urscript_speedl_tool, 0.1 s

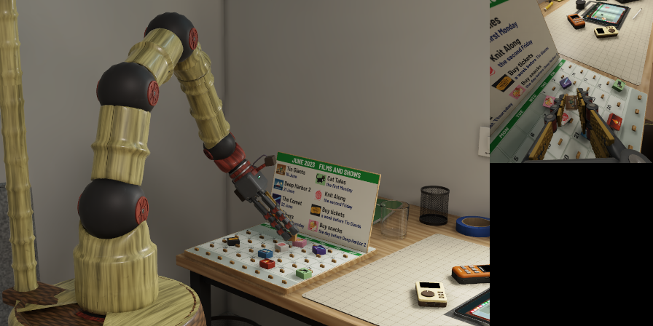R 109 701 1976, 64 76 -15, -22 -1 -98, 25. Base. Camera 785, 0 26 97, 100 1 0

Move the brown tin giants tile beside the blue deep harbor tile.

speedl(in_tool([0.003, 0.030, 0.004, -0.51, 0.02, 0.55]), a=5)
rq_move(224)
set_base([0.000, 0.000, 0.00])
